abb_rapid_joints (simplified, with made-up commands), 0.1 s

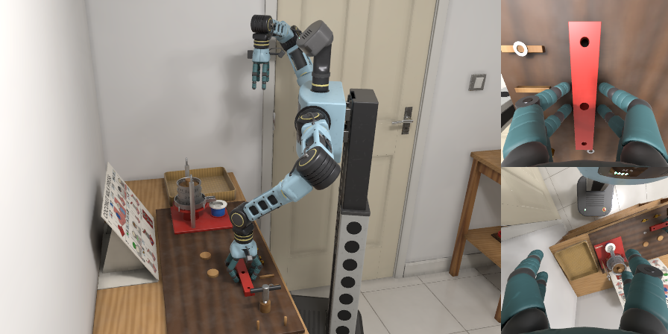R joints 151 43 -99 113 -35 103 163, 281 -130 526, 0 0 -100, 0 100 0, 112, tips 19 -66 131, 19 66 131, -19 66 131, -19 -66 131. L joints 78 98 -123 117 -112 50 46, 265 437 27, 0 0 -100, 94 34 0, 39, tips 19 27 131, 19 -28 131, -19 -27 131, -19 28 131. Torso joints 776. Base. Camera 87 1698 967, 11 -91 -40, -99 -13 1
T_ROB_R: MoveAbsJ [151.4,43.4,-98.7,113.1,-35.4,103.4,163.0], v10, fine, tool0;
T_ROB_R: g_MoveTo 111.7;
T_ROB_R: Set_thumb [18.6,-65.8,131.2];
T_ROB_R: Set_index [18.6,65.7,131.2];
T_ROB_R: Set_middle [-18.6,65.7,131.2];
T_ROB_R: Set_ring [-18.6,-65.7,131.2];
T_ROB_L: MoveAbsJ [77.6,98.5,-122.6,116.5,-111.8,49.8,45.6], v10, fine, tool0;
T_ROB_L: g_MoveTo 38.9;
T_ROB_L: Set_thumb [18.6,27.4,131.2];
T_ROB_L: Set_index [18.6,-27.7,131.1];
T_ROB_L: Set_middle [-18.6,-27.2,131.1];
T_ROB_L: Set_ring [-18.6,27.6,130.9];
Set_torso [775.9];
Set_base [0.0,0.0,0.0];

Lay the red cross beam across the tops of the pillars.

T_ROB_L: MoveAbsJ [77.5,98.3,-122.7,116.4,-111.9,49.7,45.8], v10, fine, tool0;
T_ROB_L: g_MoveTo 37.7;
T_ROB_L: Set_thumb [18.6,24.9,131.2];
T_ROB_L: Set_index [18.6,-25.3,131.1];
T_ROB_L: Set_middle [-18.6,-24.8,131.1];
T_ROB_L: Set_ring [-18.6,25.1,130.9];
